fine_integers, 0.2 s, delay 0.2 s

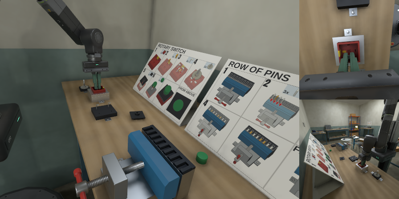R 486 138 57, 2 -14 -99, -100 -9 0, 5. Camera 372 -630 351, 43 80 -42, 90 -44 8
48650,13803,5717,22502,-20518,1611,532

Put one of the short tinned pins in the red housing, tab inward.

48675,13799,4771,22398,-20602,1600,2032
